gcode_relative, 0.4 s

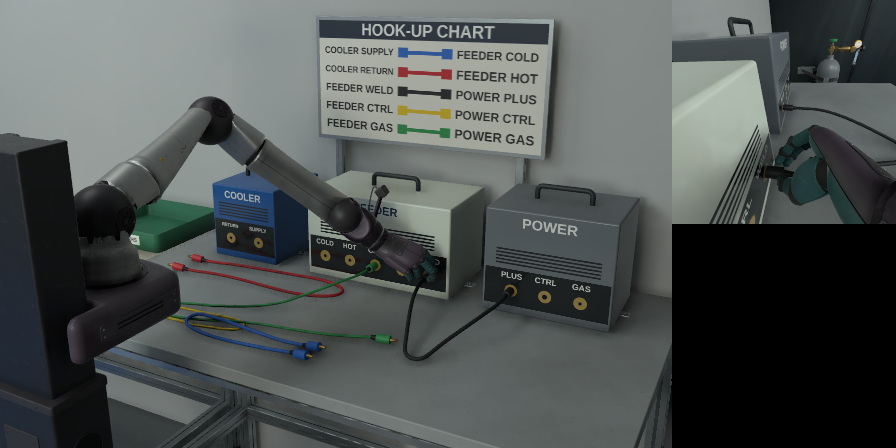R 682 -334 893, 62 -10 -78, -16 -99 0, 12, tips 9 36 123, 23 60 124, 6 67 128, -10 43 56, -22 42 51. Base. Camera -831 -997 1547, 82 48 -31, 50 -86 -2

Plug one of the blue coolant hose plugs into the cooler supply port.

G91 G1 X-67.4 Y20.9 Z26.7 A0.0 B4.0 C-14.4 S25.2
M100 (thumb) 4.9 -7.2 1.0
M100 (index) 0.1 3.4 0.9
M100 (middle) -0.1 -0.5 -2.4
M100 (ring) 0.4 -2.7 6.3
M100 (little) 0.4 -1.9 5.0
